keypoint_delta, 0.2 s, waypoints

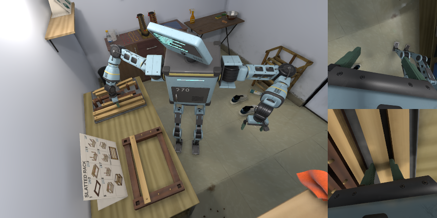R -531 1037 939, 0 100 0, 38 0 -93, 38. L 519 948 556, 0 100 0, -99 0 15, 110. Base. Camera 1084, -7 77 63, 100 9 0

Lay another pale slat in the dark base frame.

R501493499514501465485501534 B500500500
